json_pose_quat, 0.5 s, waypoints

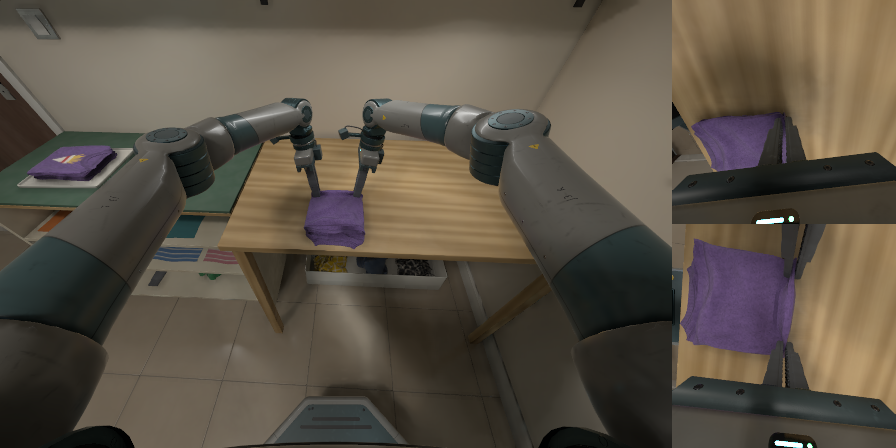R 768 -70 28, -8 16 -98, 100 -3 -8, 5. L 768 67 28, -9 -16 -98, 100 -4 -9, 7. Base. Head 0 48. Camera 135 0 576, 67 0 -75, 0 -100 0
{"right": {"position": [0.768, -0.070, 0.028], "rotation": [0.087, -0.718, -0.690, -0.029], "gripper": 0.005}, "left": {"position": [0.768, 0.067, 0.028], "rotation": [0.025, 0.714, 0.694, -0.087], "gripper": 0.007}, "base": [0.000, 0.000, 0.000], "head": [0.002, 0.837]}

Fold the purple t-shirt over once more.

{"right": {"position": [0.767, -0.069, 0.029], "rotation": [0.087, -0.718, -0.690, -0.028], "gripper": 0.004}, "left": {"gripper": 0.004}, "base": [0.042, 0.000, 0.000], "head": [0.003, 0.837]}
